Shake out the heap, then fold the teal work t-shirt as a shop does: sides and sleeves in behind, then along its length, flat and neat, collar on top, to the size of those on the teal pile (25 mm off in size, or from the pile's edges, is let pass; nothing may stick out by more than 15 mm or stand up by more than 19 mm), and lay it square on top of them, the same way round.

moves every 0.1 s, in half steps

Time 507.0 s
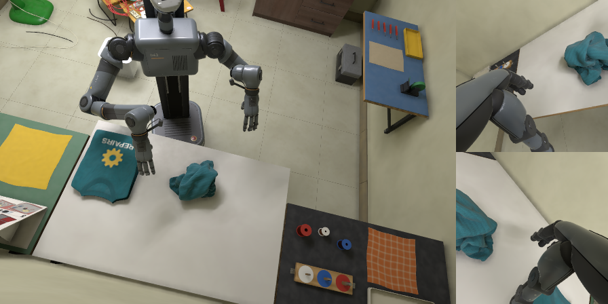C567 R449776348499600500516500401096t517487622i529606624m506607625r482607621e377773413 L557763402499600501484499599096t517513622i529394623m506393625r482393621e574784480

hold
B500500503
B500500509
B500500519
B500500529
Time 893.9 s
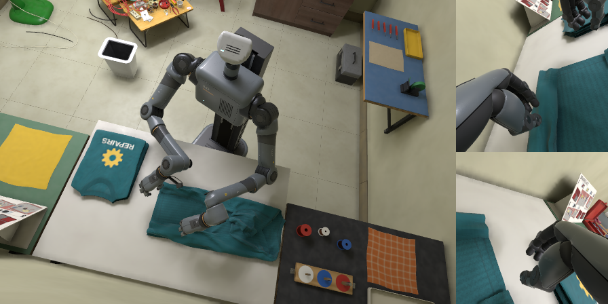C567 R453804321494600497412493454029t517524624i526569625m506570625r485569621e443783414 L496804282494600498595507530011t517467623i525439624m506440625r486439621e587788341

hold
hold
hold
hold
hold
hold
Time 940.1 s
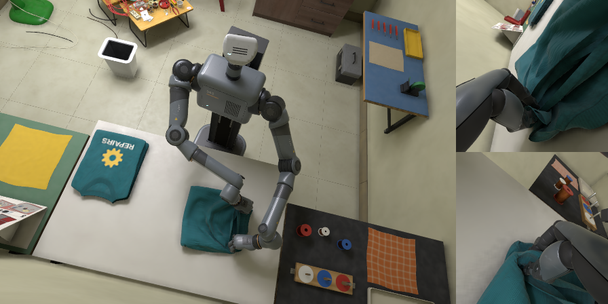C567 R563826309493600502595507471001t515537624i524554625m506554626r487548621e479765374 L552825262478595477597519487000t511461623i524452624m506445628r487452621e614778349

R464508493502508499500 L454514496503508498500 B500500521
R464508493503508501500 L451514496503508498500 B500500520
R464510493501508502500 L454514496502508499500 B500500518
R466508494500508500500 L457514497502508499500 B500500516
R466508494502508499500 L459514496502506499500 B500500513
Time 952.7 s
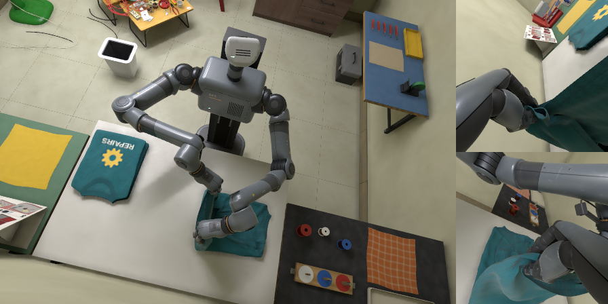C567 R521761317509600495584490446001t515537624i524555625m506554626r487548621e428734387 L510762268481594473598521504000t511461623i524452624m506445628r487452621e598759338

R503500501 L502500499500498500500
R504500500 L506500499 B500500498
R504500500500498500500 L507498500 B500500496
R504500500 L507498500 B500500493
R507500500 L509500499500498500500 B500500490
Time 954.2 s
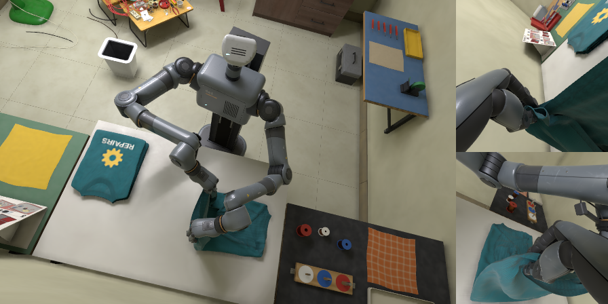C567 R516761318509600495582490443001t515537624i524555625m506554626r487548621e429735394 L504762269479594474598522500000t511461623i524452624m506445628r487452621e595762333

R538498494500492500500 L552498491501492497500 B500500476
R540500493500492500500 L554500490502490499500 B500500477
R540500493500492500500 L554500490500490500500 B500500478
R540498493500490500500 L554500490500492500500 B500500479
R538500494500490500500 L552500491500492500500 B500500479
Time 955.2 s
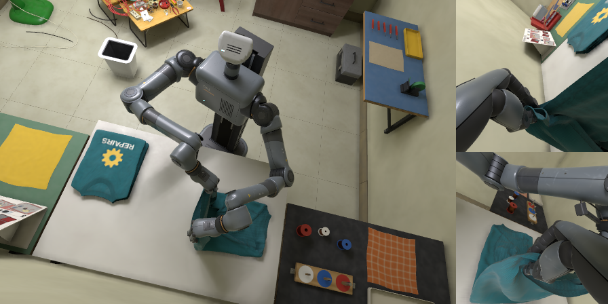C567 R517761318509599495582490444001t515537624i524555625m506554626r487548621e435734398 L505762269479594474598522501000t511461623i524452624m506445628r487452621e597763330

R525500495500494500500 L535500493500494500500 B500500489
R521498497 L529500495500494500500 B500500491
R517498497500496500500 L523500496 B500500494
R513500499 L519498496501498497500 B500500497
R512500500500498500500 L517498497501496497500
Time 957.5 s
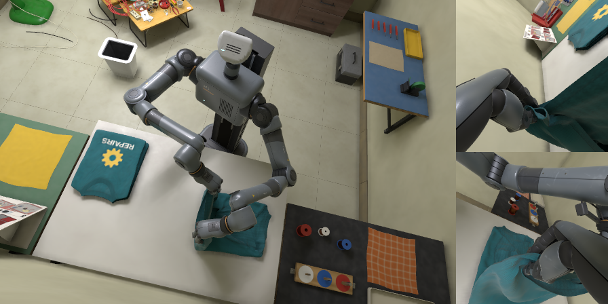C567 R520761317509600495584490446001t515537624i524555625m506554626r487548621e438734398 L509762268481595474598521504000t511461623i524452624m506445628r487452621e600764331

R466524508499502498500 L464522509
R458530511 L456528511499498498500
R454532512499502498500 L454532512501498497500
R456532511 L456532511
R458534511500502500500 L456532511500498500500
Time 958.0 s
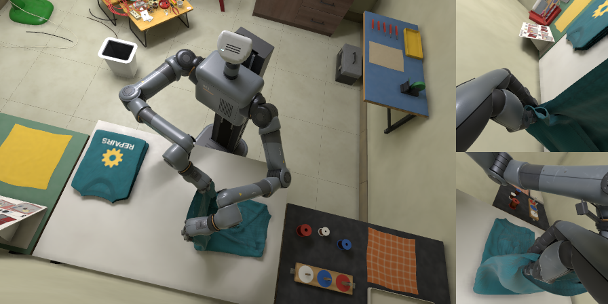C567 R509769320510599494583489445001t515537624i524555625m506554626r487548621e430740405 L498770271483595474598519505000t511461623i524452624m506445628r487452621e594767330

R458534511500504500500 L456532511500498500500
R455534510499502498500 L458532511
R455534510499502498500 L458532511500498500500
R458534511e480514530 L456534511
R459534510500502500500e482512529 L458534511499498498500
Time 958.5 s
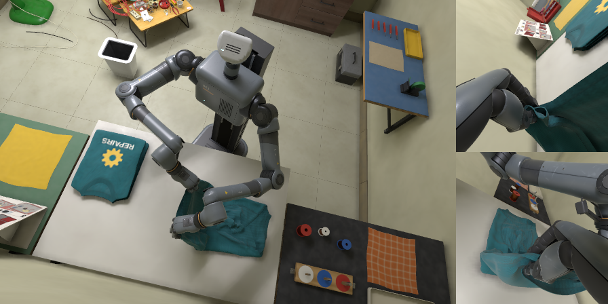C567 R497779323511599493581487443001t515537624i524555625m506554626r487548621e424745413 L486779274483595474598519506000t511461623i524452624m506445628r487452621e587771330

R458534511499502498500e481512532 L458534511
R458536511499502498500e482516533 L458534511502498499500
R458536511 L458534511
R459536510500502500500 L458534511501498497500
R458536508 L459534510500498496500
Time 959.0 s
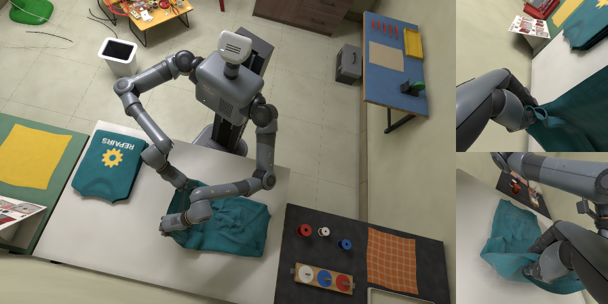C567 R486788325512599492580486442001t515537624i524555625m506554626r487548621e420750421 L475788277485596475598517508000t511461622i524452624m506445628r487452621e579774330

R459536510497502499500 L458536508501498497500
R459536510 L458536508501498497500
R459538510499502498500 L459538510500498496500
R459538510 L459538510500498496500
R459538510500502500500 L459538510502498496500
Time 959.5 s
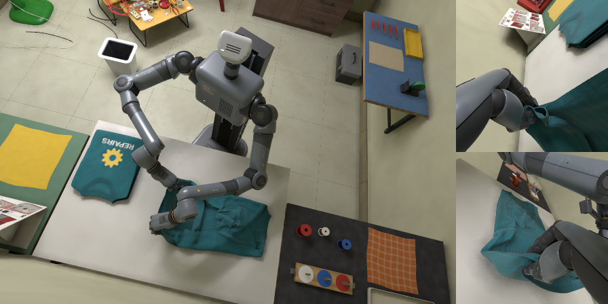C567 R474799328513599491579484441001t515537624i524555625m506554626r487548621e418754429 L463799280490596475599513510000t511461622i524452624m506445628r487452621e569775331

R461538509 L459538510502496496500
R461538509499502498500 L459538510500496496500
R458538508 L461538509500498496500
R458538508 L461538509501498497500
R458536508e499510514 L459536510501498497500
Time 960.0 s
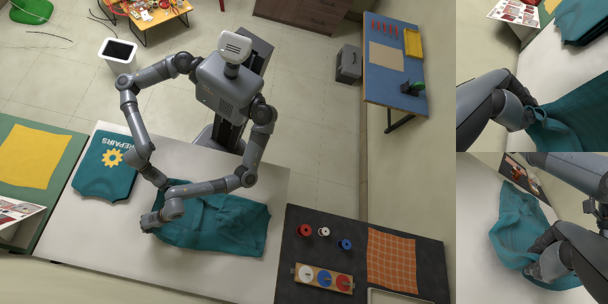C567 R463810330513599490578483440001t515537624i524555625m506554626r487548621e417759434 L452810282495597476599509513000t511461622i524452624m506445628r487452621e558776334

R461536509499502498500e499510514 L459536510501498497500
R457536509496502498500e498510517 L458534511501498497500
R455536510496502498500 L459534512501496495500
R457534509498504497500 L459534512500496496500
R461534509 L464534509500496496500
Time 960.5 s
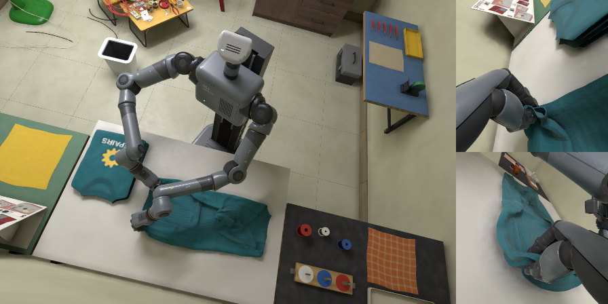C567 R452819332515598488577480439001t515537624i524555625m506554627r487548621e417762438 L442819285499597477599505515000t511461622i524452624m506445628r487452621e544774338

R475528505 L476532507
R488522503500500500500 L488524503
R496510500
R500502500 L500502500
hold
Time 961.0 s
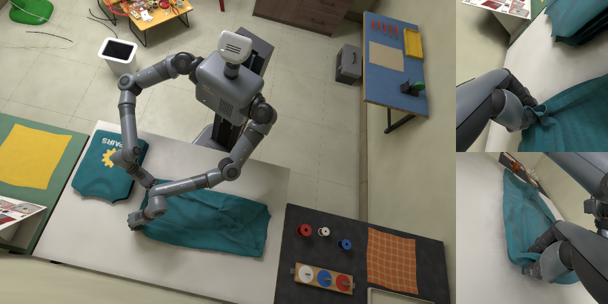C567 R447825333516598487576479438001t515537624i524555625m506554627r487548621e418765438 L437825286501597477599503516000t510461622i524452624m506445628r487452621e539773340

hold
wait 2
R500500500t507538480i498477489m500486492r500503500 L500502500t511465482i499517491m500517490r500498500
Rt504517492i500495496m500501496r499508500 Lt508486494i500497500m500502495r499492500
R498502501t502490500i502518501m500515499r498527502 L497502499t506512501i502478502m500486499r498473502
Rt502479500i502519500m500519499r498526500 L497502499t506523501i503472500m500483498r497471501
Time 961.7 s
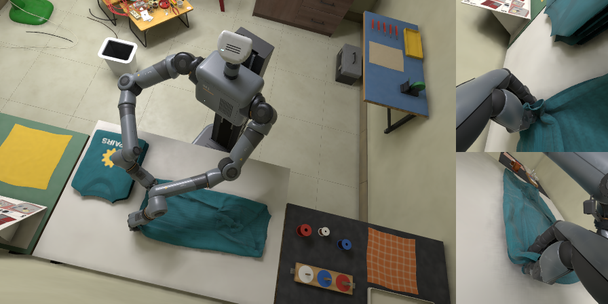C567 R447825333516598487576480438005t516538622i525560625m506560625r486559622e418765438 L437825286501597477599503517001t513460622i524445625m506440626r486441622e539773341

R498502501t502475501i502520499m500517500 L497502499t505527502i503474499m500484498r498482499
R499500503t500485500i501509498m500510499 L498502501t501515500i501488499m500489498
R499500503t500496500 L498500501t500505500i500497500m500495499
R498500501i500500501 L498502501
R498500501 L497502499t500499500i500501500
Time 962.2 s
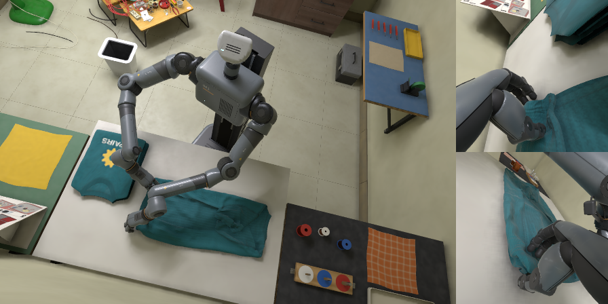C567 R447825334516598487576480438045t517516624i526577624m506577624r485577621e418765439 L436826286501597477599503517045t517484623i526422624m506423624r485423621e538773341

R498500501i500499500 L497500499
R498500504
L498500501
R498500501 L498500501
R498500501 L497500499
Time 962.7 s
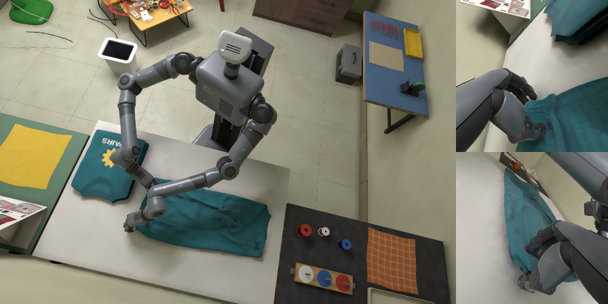C567 R446825334516598487576480438044t517517624i526576624m506577624r485577621e418765439 L435826286501597477599503516044t517483623i526423624m506423624r485423621e537773341

L497500499
R498500501
hold
hold
hold
hold
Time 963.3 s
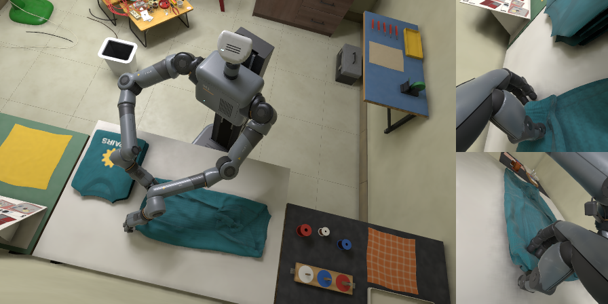C567 R446825334516598487576480438044t517517624i526576624m506577624r485577621e418765439 L435826286501597477599503516044t517483623i526423624m506423624r485423621e537772341

R499486503 L499486498
R498474504 L497472499
R498462504500502500500 L497460499501498502500
R501458502500506500500 L500456500501496502500
R505458497501514502500 L509456499501492502500
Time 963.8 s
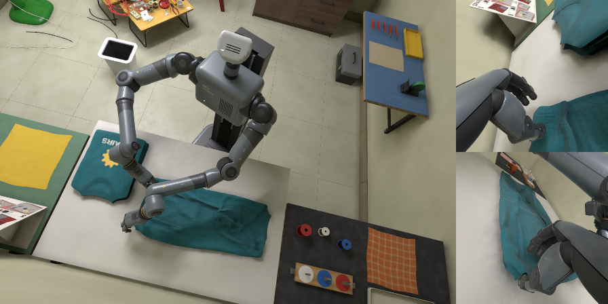C567 R445817335515598487574480435044t517517624i526576624m506577624r485577621e416762442 L435817285500597478598504519044t517483623i526423624m506423624r485423621e537771340

R507460492502520503500e487466510 L518458499502488503500
R510462485504522502500 L530462496505486504500
R512464481504522502500 L539464496505486504500
R516468475504524502500 L549468497504486502500
R518472471502522503500 L553472500504486502500
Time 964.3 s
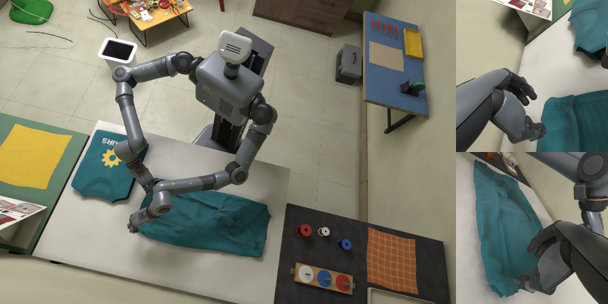C567 R448807330510599488558484420044t517517624i526576624m506577624r485577621e414754441 L445807285500598481595507532044t517483623i526423624m506423624r485423621e548774336

R517478474501518502500 L546480499502490503500
R512486481501512502500 L534488499501494502500
R506494490 L518496499502496499500
R501500497500502500500 L504498500
hold
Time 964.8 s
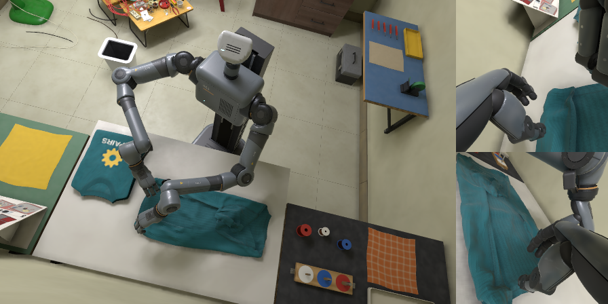C567 R450805326508599488552485416044t517517624i526576624m506577624r485577621e414753438 L451805285499598482593507536044t517483623i526423624m506423624r485423621e555777336

hold
L500500500
hold
Rt500503500i500498500m500498500r500497500 L503500501t500498500i500502500m500502500r500504500
R498500492500504500500t500505499m500499500 L516500500501494502500t500496500m500501500
R496500481500510500500t501518497i499491499m500496500 L536500498502486503500t501483497i499509499m500504499
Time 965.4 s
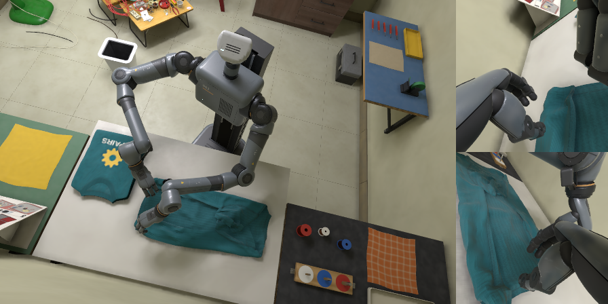C567 R450805325507599487550485415038t517521623i526574624m506576624r485574621e414753438 L453805285499598482592508539039t517480623i526425624m506424624r485426621e556778336

R498498469501516502500t500501500i500500501m500500501r500499500 L555500496505480504500t500499500i500501500m500500501e549520502
R498498460503520501500t500511498i499493499m500496499 L569500495506476506500t501488498i499507499m500505500
R498500457502520499500t499493501i500502500m500499500 L573500495507472508500t499506502i500498501m500501501
R499500459500520500500 L570500494507472508500t499506501
R498498460501522502500 L569500495506474506500m500499500
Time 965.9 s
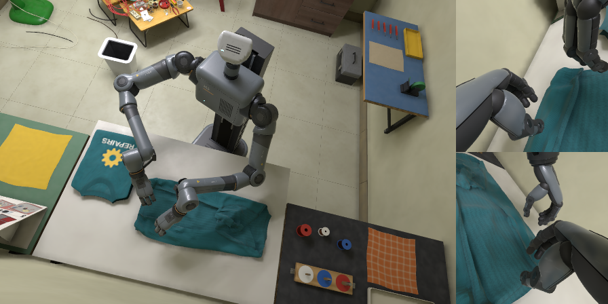C567 R449805314505599488534487407034t517523623i526572624m506573624r485574621e417755430 L472805283496599487579511561034t517478623i526427625m506427625r485426621e571785338

R497500458501522502500 L568500493506474506500
R501502458500522500500 L567500492507472505500
R501502458500522500500 L566502490507472505500
R501502458501522502500 L566504490505472504500
R501506458498524501500 L563506489502472503500
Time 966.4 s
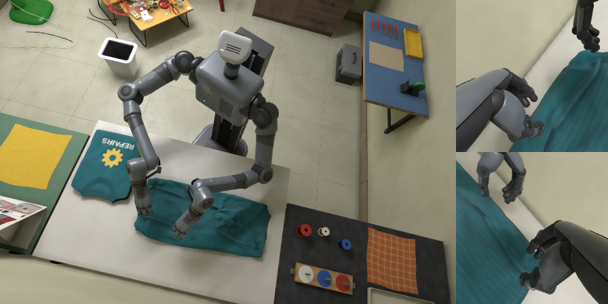C567 R449805302502599489513488402036t517521623i526573624m506573624r485574621e423757420 L490805281494599491559511580037t516480623i526427625m506427625r485426621e582790343

R504514459498526501500 L562514487499472503500
R506526458500528500500 L562526487500472500500
R507534457500528500500 L560534488499470498500
R507538459498526501500 L556538489497472499500
R504532467498522501500 L543532491498478501500
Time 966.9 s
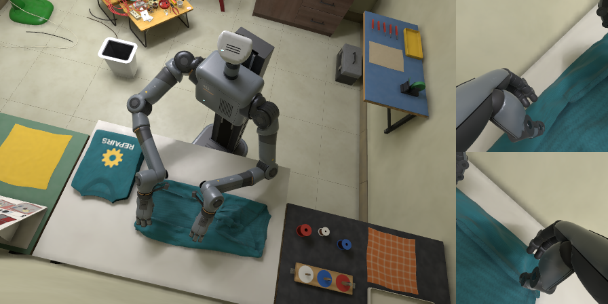C567 R450813291499599488488488401036t517521623i526573624m506573624r485574621e433763410 L507813277495599488536512593037t516480623i526427625m506427625r485426621e591795350

R504524479500516500500 L529522495500484500500
R503512489e514500488 L515510498
Re502494496 L504504500
hold
hold
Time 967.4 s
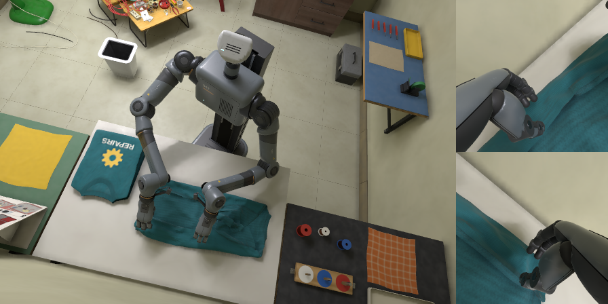C567 R451816288498599488483488402036t517521623i526573624m506573624r485574621e437764406 L510816277496599488531512594037t516480623i526427625m506427625r485426621e592796353

hold
hold
R499504503 L500504500
R501508506 L500508500
R501510506 L500510500
R501510506 L499510498
